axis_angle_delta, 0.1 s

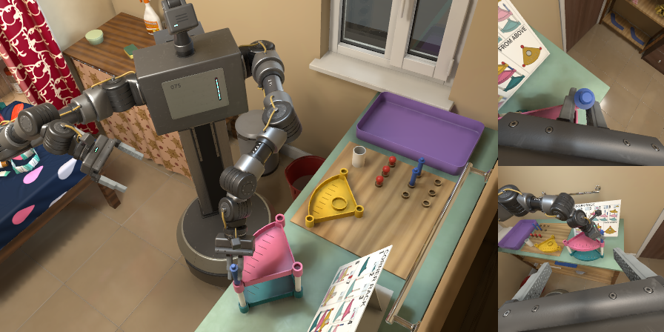R 488 -248 529, 42 74 -53, 87 -49 0, 110. L 736 -45 246, 55 -25 -80, -41 -91 0, 18. Base. Camera 1391 -64 1444, -66 11 -75, 27 96 -10

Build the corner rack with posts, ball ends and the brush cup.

right position: 0.0 0.0 0.0
left position: 0.1 0.1 -1.4; gripper: 0.1
base: 0.0 0.0 0.0
